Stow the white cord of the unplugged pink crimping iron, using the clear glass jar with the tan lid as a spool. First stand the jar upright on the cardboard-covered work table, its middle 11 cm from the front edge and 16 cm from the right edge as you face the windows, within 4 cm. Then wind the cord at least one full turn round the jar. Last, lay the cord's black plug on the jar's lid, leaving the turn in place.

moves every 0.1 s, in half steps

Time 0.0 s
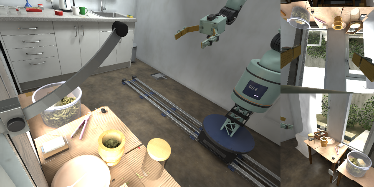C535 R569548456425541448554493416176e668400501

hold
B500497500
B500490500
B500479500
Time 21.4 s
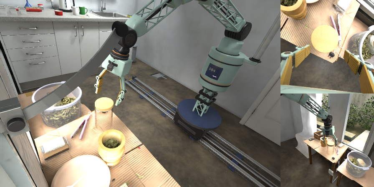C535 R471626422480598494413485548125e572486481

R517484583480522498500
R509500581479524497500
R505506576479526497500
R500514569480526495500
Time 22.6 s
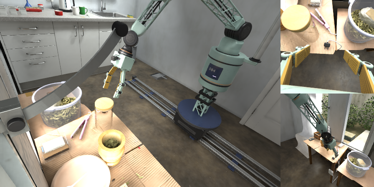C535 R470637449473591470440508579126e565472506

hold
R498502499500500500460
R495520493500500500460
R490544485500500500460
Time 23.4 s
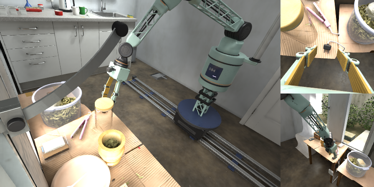C535 R466655443474592470439508579069e560488502

R484554479
R487548483
R488540484
R489536487
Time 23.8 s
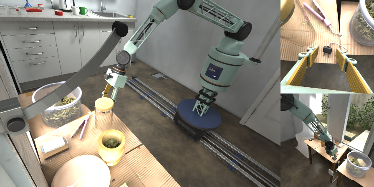C535 R463665440474592470439508579066e557499499

R492524491
hold
hold
hold
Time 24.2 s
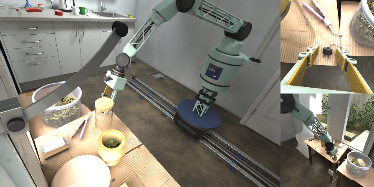C535 R462667439473591470439508579066e557503499

R500500500500500500460
R498500499500500500460
R498500499500500500460
R500500500500500500460
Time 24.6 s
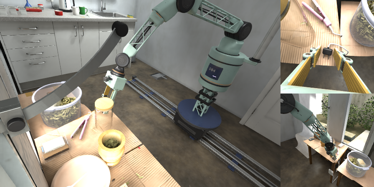C535 R462667439473591470439508579042e557503499

R500500500500500500460
R500500500500500500490
R500498500500500500490
R500480500498500499490
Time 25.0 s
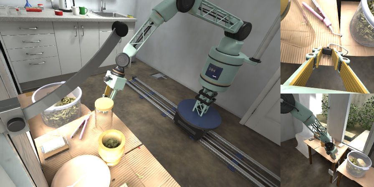C535 R462667439473591470439508579036e557503499

R500456500498500499490
R499426502498500499500
R502408501499502497500
R502396501499502495500
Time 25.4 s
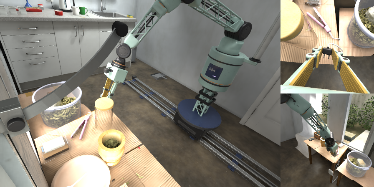C535 R462651439473591468440510579036e559492501

R499392502499500495500
R497394505499500495500
R495392509499500495500
R491394520
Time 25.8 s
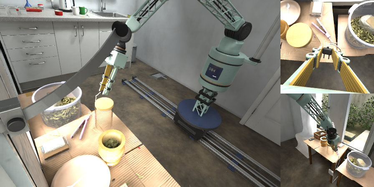C535 R461628441475591467441512580036e564476504

R485396531499498497500
R481402542498498499500
R476408551
R474414559498498499500
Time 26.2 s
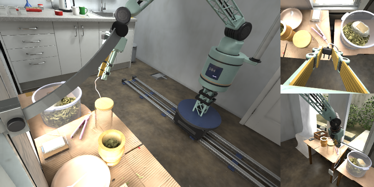C535 R457608450475591466440513579036e567463512

R472416562497498501500
R471414559
R473410556499498502500
R477408544
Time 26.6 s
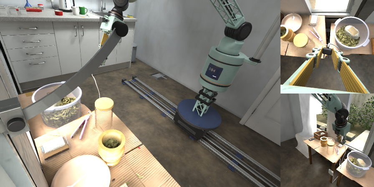C535 R452590462474590464439513578036e569453523

R481402533500498500500
R486396520498498499500
R492394507
R496392495498498499500
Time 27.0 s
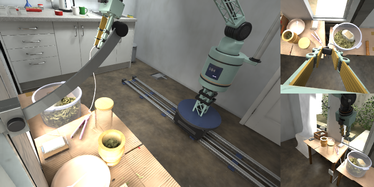C535 R449567466475589463438514577036e573444528

R497394489498500499500
R498398487497500498500
R498404487
R497424489497498498500
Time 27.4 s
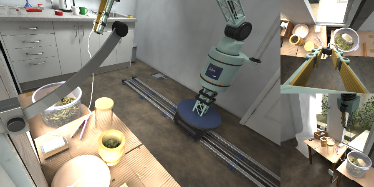C535 R449547463476589462438516577036e578438529

R499442493
R500468496
R499490497498500499500
hold
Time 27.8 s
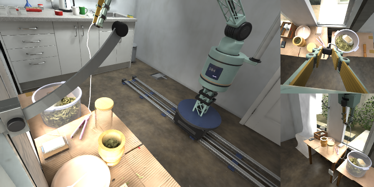C535 R449541463476589461438517577036e578437529

hold
hold
hold
hold
hold
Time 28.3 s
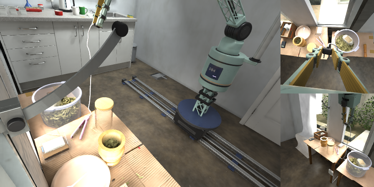C535 R449541463477589461438517576036e578437529

R524502491499502497500
R552506481499506495500
R579508471499508495500
R596508465500510491500
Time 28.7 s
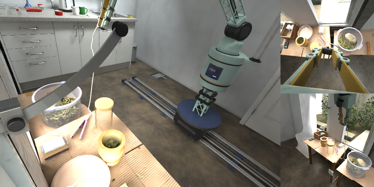C535 R458542459477589460441520578036e584431528

R607512462501510487500
R609512458501510487500
R606518452499510486500
R602524443498512483500
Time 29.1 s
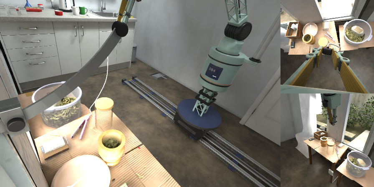C535 R480545450479590461450525583036e597420524

R590534434498514483500
R581540426497516482500
R572546419496518484500
R565550415494518483500
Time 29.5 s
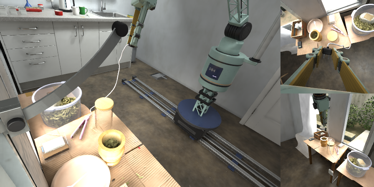C535 R498553435484591461464532588036e602418515

R552550408493520484500
R537550403493520484500
R517552397495520485500
R500552394495522485500
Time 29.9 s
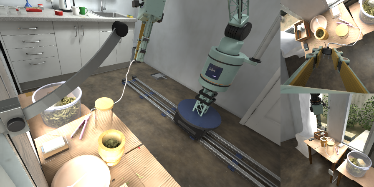C535 R506564415489591460482537591036e601426503

R487552394494522487500
R476550397493522489500
R459552403492524491500
R445554411492524491500
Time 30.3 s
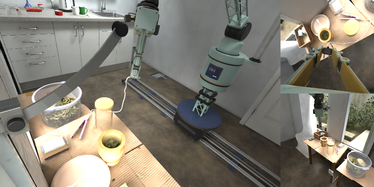C535 R501575393492592461501539592036e593444488

R427554422491524492500
R417552432490524494500
R407554445487526495500
R401556455484526496500
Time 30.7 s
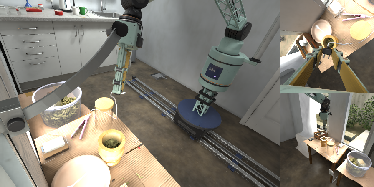C535 R485586379493592460521540589036e581470479

R397558476479526497500
R393558494476526498500
R393558515470526499500
R395556527469528501500
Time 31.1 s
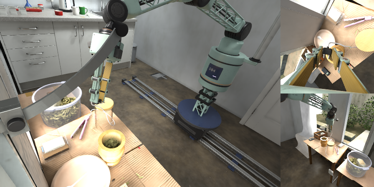C535 R464599377489587451539549578035e569495481

R399554544472528500500
R406554559479528497500
R416552574483528493500
R426546585488530493500
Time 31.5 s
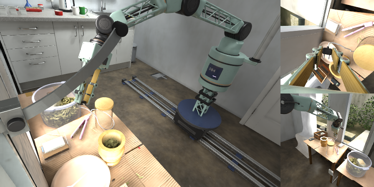C535 R446610388482579442555557561035e560506491

R440542597497530489500
R456540606505532487500
R477536613515532481500
R496528615522532478500
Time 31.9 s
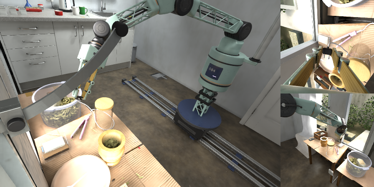C535 R437619409478581446572551547036e555506500

R523524612524534474500
R548520606519534474500
R571510589513532477500
R588504571508532477500
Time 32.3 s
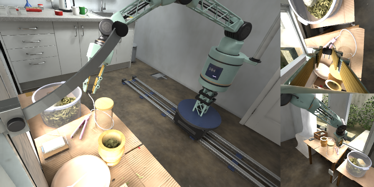C535 R446624431480589459589534530035e557491506

R600500543505532475500
R601494521501532473500
R595488494501534473500
R588482474499534474500
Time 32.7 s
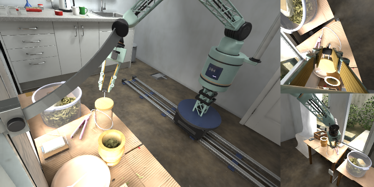C535 R466623436483591462598520506035e565473505

R574478455499534474500
R558478446498536476500
R541478448498532478500
R527484456498524483500
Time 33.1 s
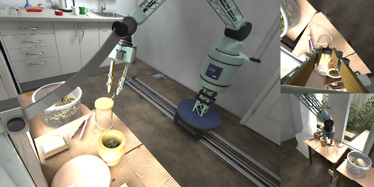C535 R479619426488593464598505480035e571467499

R512490475499512490500
hold
R501500498
hold
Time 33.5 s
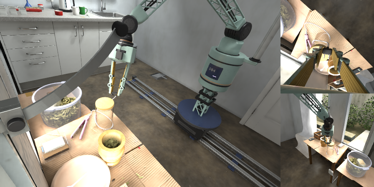C535 R480617422490593465597500474035e571468497

R499498497498502499500
R492494482499512495500
R482492462499522490500
R468496454500524488500
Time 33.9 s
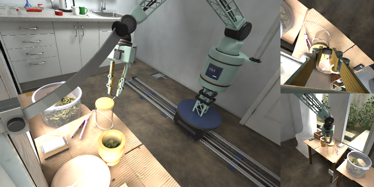C535 R479617418491593465594496466035e571470495

R457498462499524490500
R456508473495520493500
R463518481494514499500
R476526489
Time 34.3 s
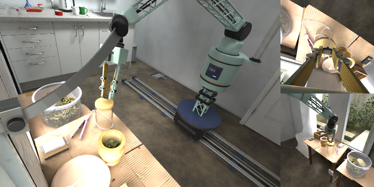C535 R470618412493594466588490454036e567483492

R490528497496502502500
R496518500
hold
hold
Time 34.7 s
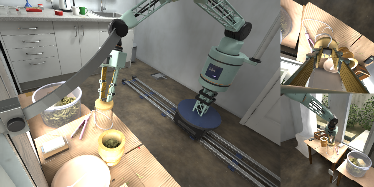C535 R469621412492593464588490453035e566485492

hold
R501502498500500500534
hold
hold
R500502500
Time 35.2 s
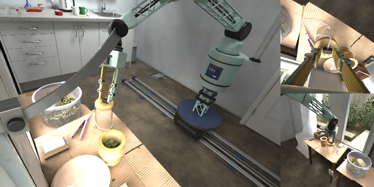C535 R469622412492593465588490453050e566485492

hold
hold
R501490505
R504468514502500501500
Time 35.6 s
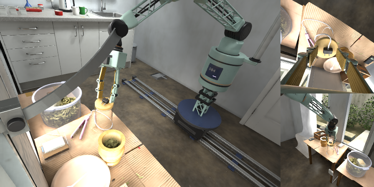C535 R469621412492593464588490453070e566485492

R507438525
R508412530502500501500
R510404535
R510400535
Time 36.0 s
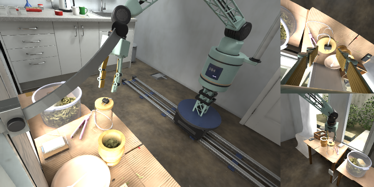C535 R471605418490593465588492453070e570470497

R509410533
R507430527
R504456516
R501482507
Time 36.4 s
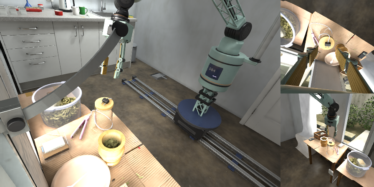C535 R472590424490593465588491453070e574458502

hold
hold
hold
hold
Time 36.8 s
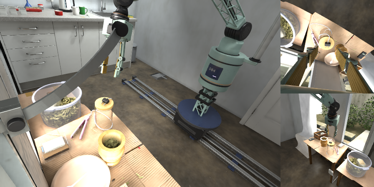C535 R472590424491593465588491453070e574459502

hold
hold
hold
hold
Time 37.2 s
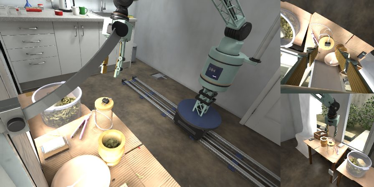C535 R472590424491593465588491453070e574459502

hold
hold
hold
hold
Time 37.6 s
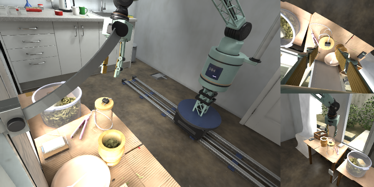C535 R472590424491593465588491453070e574459502

done
